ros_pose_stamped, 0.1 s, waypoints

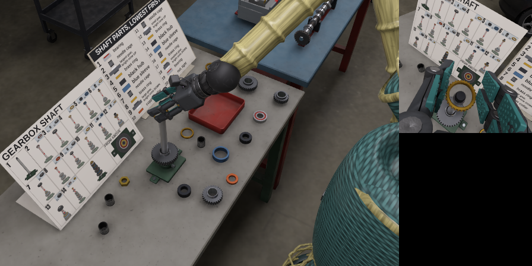R 689 154 290, 66 39 -64, 51 -86 0, 46. Base. Camera 48 746 1223, 41 -49 -77, -77 -64 0
pose: {position: {x: 0.6891, y: 0.1543, z: 0.2904}, orientation: {x: -0.873, y: -0.241, z: -0.408, w: 0.113}}
gripper: {position: 0.0457}
base: {forward: 0.0000, left: 0.0000, turn_left: 0.000}

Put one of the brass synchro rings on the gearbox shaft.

pose: {position: {x: 0.6893, y: 0.1541, z: 0.2482}, orientation: {x: -0.872, y: -0.246, z: -0.407, w: 0.112}}
gripper: {position: 0.0318}
